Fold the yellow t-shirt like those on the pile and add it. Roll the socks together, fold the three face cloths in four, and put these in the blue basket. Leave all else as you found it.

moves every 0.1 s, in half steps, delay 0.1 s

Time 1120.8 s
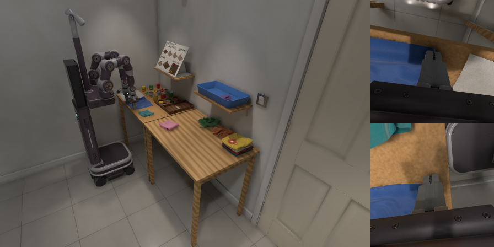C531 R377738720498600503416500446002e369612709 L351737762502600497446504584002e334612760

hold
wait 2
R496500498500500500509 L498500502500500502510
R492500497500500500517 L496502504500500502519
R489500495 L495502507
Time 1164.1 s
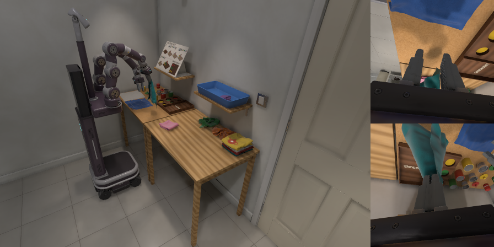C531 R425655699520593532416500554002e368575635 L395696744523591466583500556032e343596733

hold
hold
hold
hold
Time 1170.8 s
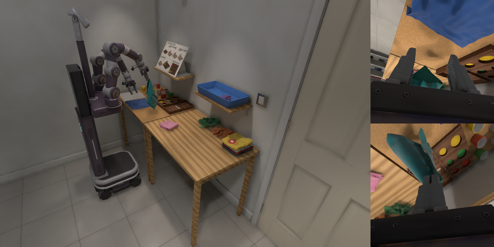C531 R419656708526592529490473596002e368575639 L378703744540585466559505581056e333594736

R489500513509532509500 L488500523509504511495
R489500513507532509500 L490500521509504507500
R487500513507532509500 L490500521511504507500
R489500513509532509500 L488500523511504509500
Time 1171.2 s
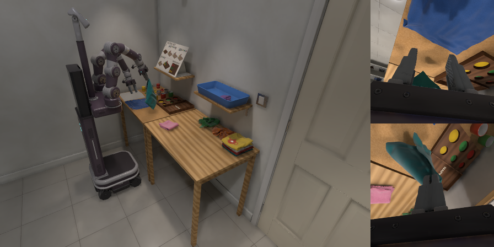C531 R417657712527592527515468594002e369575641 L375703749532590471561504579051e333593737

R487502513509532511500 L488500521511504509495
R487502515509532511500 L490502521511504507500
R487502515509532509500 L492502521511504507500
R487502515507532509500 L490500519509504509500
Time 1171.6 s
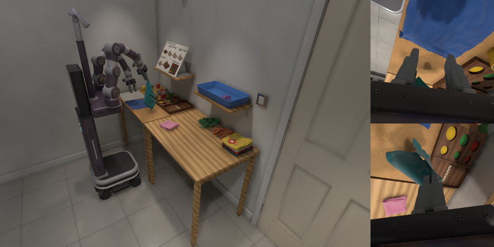C531 R415657715526593526540465585002e369576644 L373704754526594477563501577046e334593737

R487502515507532509500 L490498519509504509495
R486502518509532509500 L492500519511504509500
R486500518509532509500 L492502519511504507500
R485502516509532511500 L492500519511504507500
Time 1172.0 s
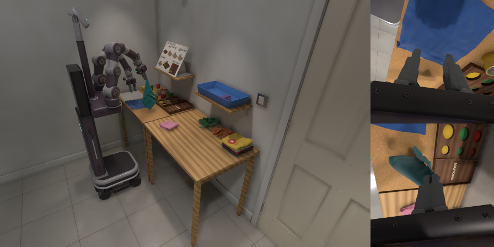C531 R412658719527593525562464570002e370577647 L371704759519597483566500576041e335592738

R485502516507530511500 L492500517511504509497
R489500513505524508500 L493500513
R493500507504514504500 L497498506504502504500
R496500502504506502500 L498498502
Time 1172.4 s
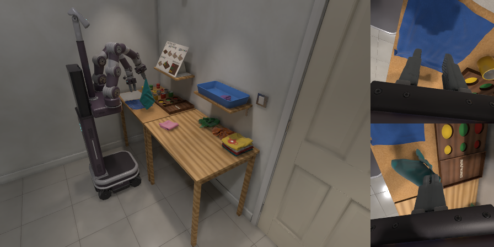C531 R410659723525594524577466554002e370577650 L370705763514598488567499574038e336592738

L498498498
R500498496500502500500
hold
hold
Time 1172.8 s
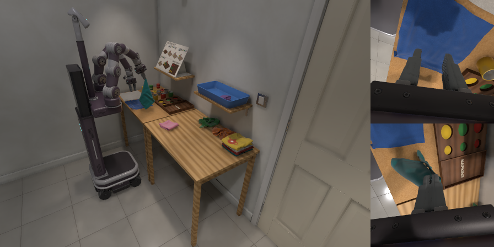C531 R410659723525594524578465552002e370578651 L370705763513599489568499574038e336592738

hold
hold
hold
hold
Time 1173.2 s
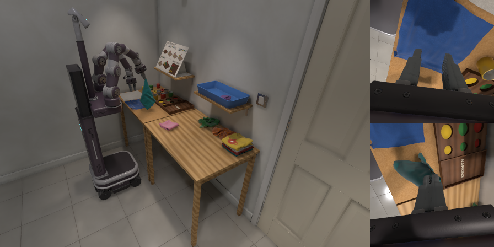C531 R410659723526594524578465552002e370578651 L370705763513599489568499574038e336592738

hold
hold
hold
hold
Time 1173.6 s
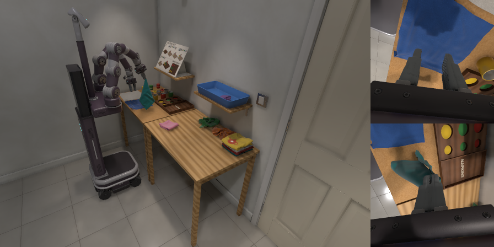C531 R410659723526594524578465552002e370578651 L370705763513599489568499574038e336592738

hold
hold
hold
hold
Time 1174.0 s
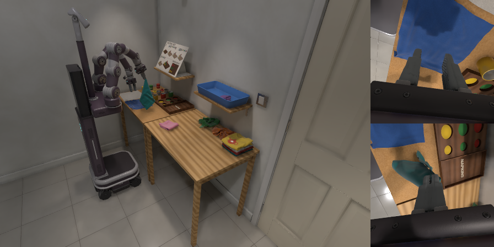C531 R410659723526594524578465552002e370578651 L370705763513599489568499574038e336592738

hold
hold
hold
hold
hold
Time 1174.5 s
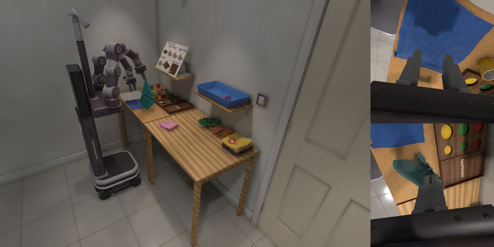C531 R410659723526594524578465552002e370578651 L370705763513599489568499574038e336592738

hold
hold
hold
R501508494498500500500 L503496492
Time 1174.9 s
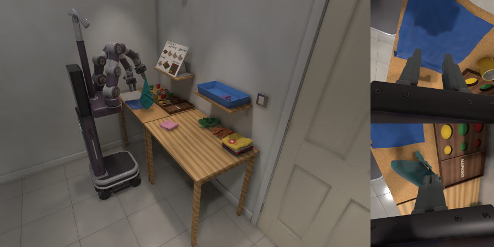C531 R410659723526594524578465552002e370578651 L370705763513599489568499574038e336592738

R503522490496500502500 L507496485502502502500
R508540481496500502500 L514496477504504504500
R512554475494500505500 L517496468505504506500
R513558471492500505500 L519496464505506506500
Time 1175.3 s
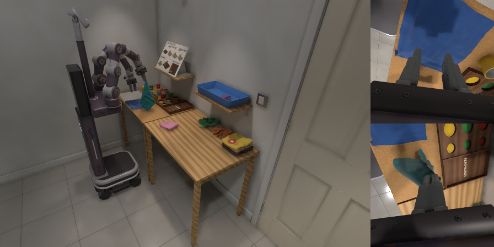C531 R411664721524595522578468553002e371578652 L372704760512599491569499573038e337591736

R513556469492502505500 L521496464504506504500
R515556464494502505500 L521498466502504504500
R517554464494500505500 L519498466
R518554460494500505500 L519500466500502502500
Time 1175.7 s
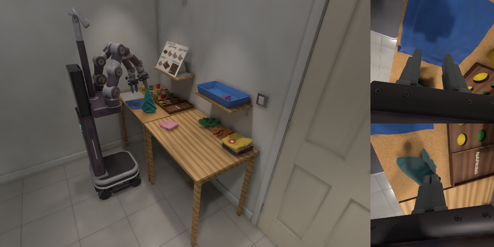C531 R414677715520596517580474554002e375580656 L376704753508599493571499570038e340591731

R520550460494500503500 L519502468500504502500
R520550458492500503500 L519502468500504504500
R522550458492500505500 L519502468
R522550456494502505500 L519502468500502502500
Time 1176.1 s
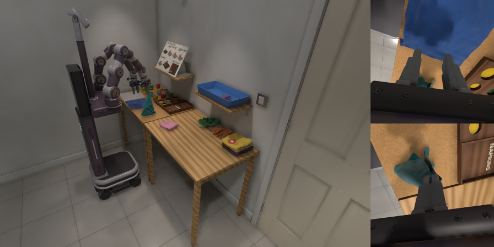C531 R419689707517598512580479556002e381583659 L381705746505600494573501569038e344591728

R520546456496502504500 L519502468502504502500
R520548456496500504500 L517502468502506502500
R522548458496500504500 L517502468
R520548456496500504500 L517502468500504500500
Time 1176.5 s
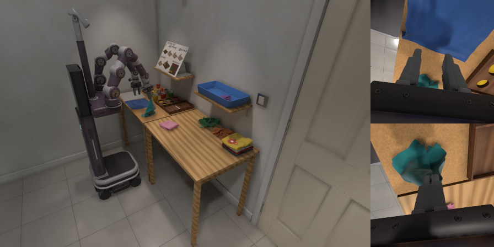C531 R423700697513599509581485556002e389587661 L385705739503600495575501567038e347592725

R520546456496500502500 L517502468502506500500
R522544456496500502500 L517500468502506500500
R521542454496500504500 L519500468502504500500
R523542453496498504500 L521502468502504502500
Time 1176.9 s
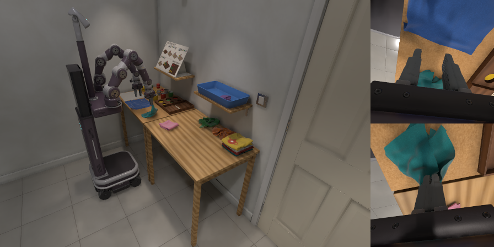C531 R428711688509599506582489557002e398592662 L389706732502600497577500564038e350592721

R523542451496494502500 L521502466502506502500
R523538449496490500500 L521502464502506500500
R523536447496488500500 L521502464502506500500
R525534447498488500500 L522502462500506502500
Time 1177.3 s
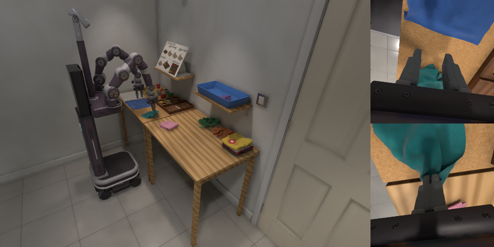C531 R433720677506600504579493560002e407599660 L394707725501600499579500561038e353594717

R525532449498490500500 L522502462500506502500
R518524460498492500500 L517502470502506500500
R509514473498494500500 L510500481
R503504488 L503498490
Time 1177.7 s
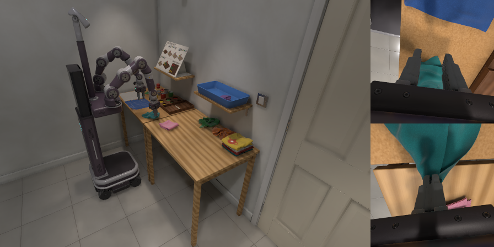C531 R438728667505600503574494566002e416604655 L399708717500600500582500557038e357596712

hold
R498498500498500500500
hold
hold
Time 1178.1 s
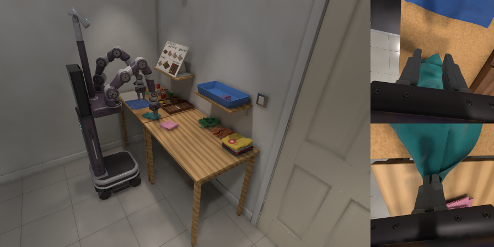C531 R439728665505600503574495567002e416605655 L400708716500600500582500557038e357596712

hold
hold
L498498502
hold
hold
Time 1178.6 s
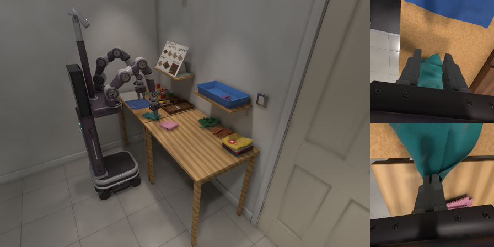C531 R439728665505600502574495567002e416605655 L400708716500600500582500557038e357596712

hold
L502500496500500500508
L507502493500500500528
L515506486
L520508482500500500520
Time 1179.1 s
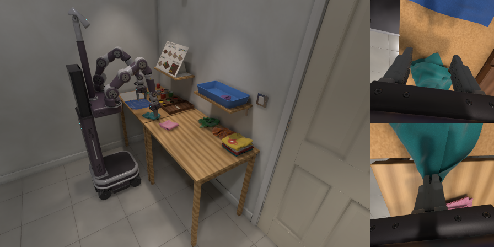C531 R439728665505600502574495567002e416605655 L401708715500600500582500557066e358596711

L524510480
L522510482500502500508
L517506486
L511502491
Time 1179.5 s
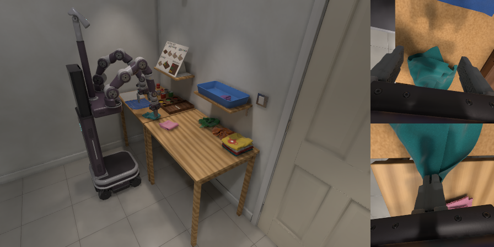C531 R439729665505600502574495567002e416605655 L406710711499600500583500556094e362600709

L504502496
hold
hold
hold
R498498500500494500500 L502502498498500498496
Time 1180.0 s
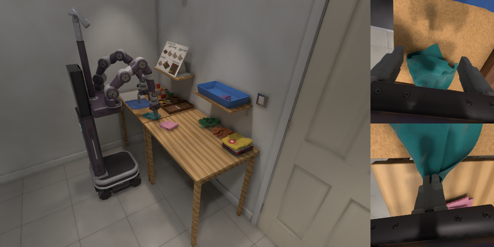C531 R439728665505600502574495567002e416605655 L408711710499600500583500556094e363601709

R498498500500490500500 L506508497498500498486
R498498500500482500500 L512516497
R498498500498476500500 L518520494498498498489
R498498500498472498500 L521522494
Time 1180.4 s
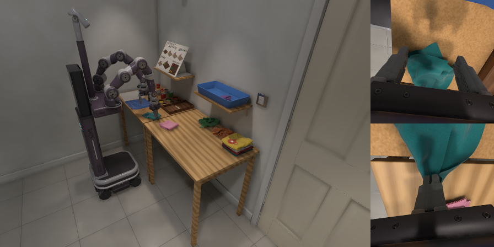C531 R439728666504600503568495573002e417605655 L409713710500600499583500556080e365603709

R498498502500472498500 L521524494498500498490
R498500502500474500500 L521524492498500496500
R498500500498474500500 L521524494498500496489
R496498500498472498500 L521524494
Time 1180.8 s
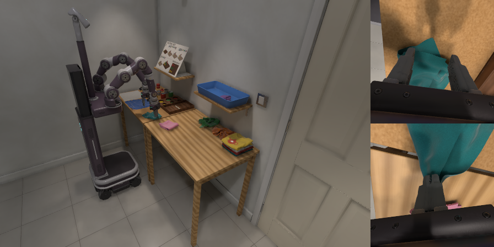C531 R439729666504600503551495586002e417605655 L415719708501600498582500557059e370608708

R496498500498472498500 L521524494498500498490
R498498500498472500500 L521524494498500496500
R498498500500474500500 L520522494498500496496
R498498500500480500500 L514516495
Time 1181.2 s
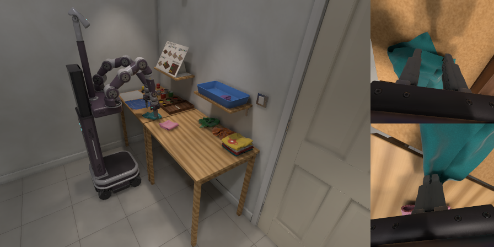C531 R439729666504600503532496595002e416605655 L420724707502600496582500557038e374614708

R498498500500486498500 L508510497
L504504498
R498498502500498500500 L500500500
hold
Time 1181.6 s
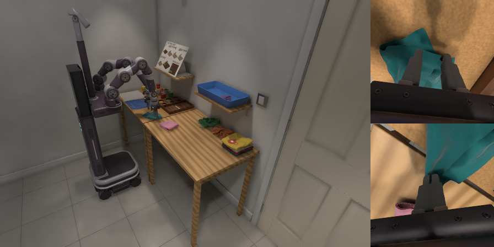C531 R439729666504600503522496598002e416605655 L422727706503600496582500557034e376617708

R498498500
hold
hold
R496500502500498500500 L498502498
R494502505500494500500 L498506498
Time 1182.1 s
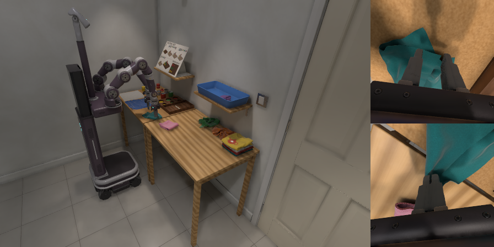C531 R439729666504600503521496598002e416605655 L422727706503600496582500557034e376617708

R495504507502490500500 L498514496
R495504511502488500500 L500518496500500500497
R493504511502486500500 L500520496
R493506511504486502500 L500518498
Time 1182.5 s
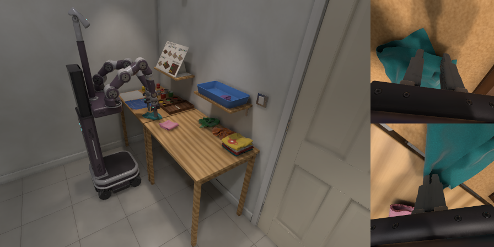C531 R438730668504600504514495599002e417606656 L423731705503600496582500557031e377619707

R493504509504486502500 L498518500498500500500
R495502509504486502500 L498516500
R495502511504486502500 L498516500
R495504509504486502500 L498516500500500500500
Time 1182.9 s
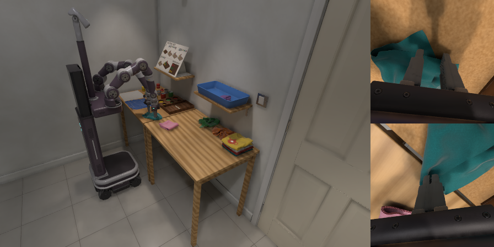C531 R437731670501600508503492600002e417607656 L423735705503600495582501557031e379623707

R495502507504488502500 L498510500
L498506500498500502500
R498498500502496500500
R498498500500498500500
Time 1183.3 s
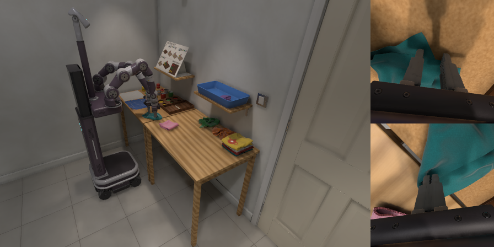C531 R437732671500599510496490599002e417608656 L423738705501600494582502557031e380625708

hold
hold
hold
L498500500
L498502500
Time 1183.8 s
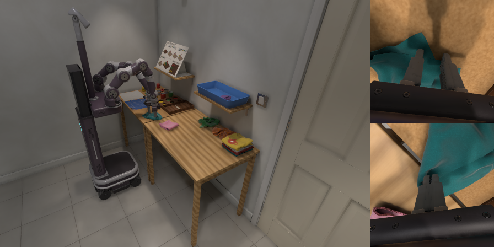C531 R437732671500600510496490599002e417608656 L423738705501600494582502557031e380626708

L498502500
L498502500
L496502500
L496502500
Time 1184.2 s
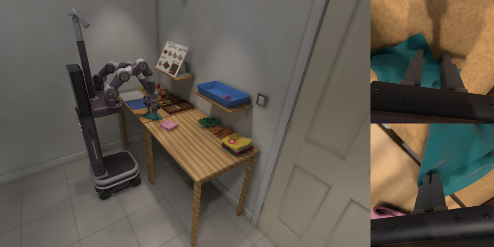C531 R437732671500600510496490599002e417608656 L423739705501600494582502557031e380626708

L496502504
L495502507
L493502511
L491502513
